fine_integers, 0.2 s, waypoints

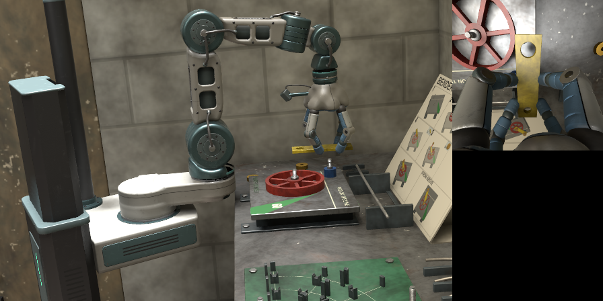R 493 -154 122, 1 0 -100, 96 28 1, 48, tips 0 -33 156, 35 0 157, 0 34 157, -34 0 156. Base. Camera -379 -1489 572, 39 88 -27, 90 -43 -9
49328,-15366,12159,18752,25136,111,4814,0,-3295,15631,3460,0,15691,0,3419,15704,-3353,0,15647,0,0,0

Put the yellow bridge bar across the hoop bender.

45707,-17244,13151,13123,28500,127,3330,0,-562,14260,-611,0,13278,0,-635,13287,575,0,13348,3,0,1
